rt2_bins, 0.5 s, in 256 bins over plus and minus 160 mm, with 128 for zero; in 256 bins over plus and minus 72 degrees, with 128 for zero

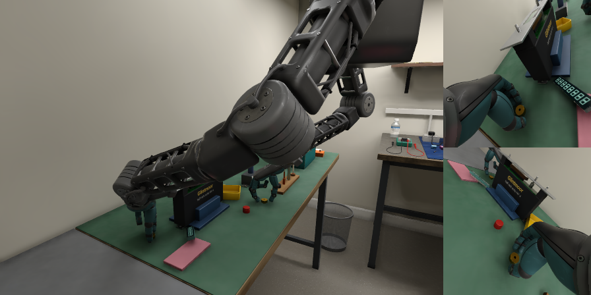R 237 -74 19, -1 0 -100, 99 14 -1, 33, tips 15 23 124, 24 71 125, 7 71 126, -10 40 66. L 513 239 20, 0 0 -100, -49 87 0, 33, tips 15 -22 124, 24 -71 125, 6 -71 125, -10 -40 66. Base. Camera 125 817 432, 28 -93 -24, -96 -29 -1

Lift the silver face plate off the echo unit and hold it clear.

0 128 128 128 128 128 128 166 128 128 128 128 128 128 128 128 128 128 128 128 129 128 179 140 130 109 165 128 128 128 128 128 128 128 128 128 128 128 128 128 128 128
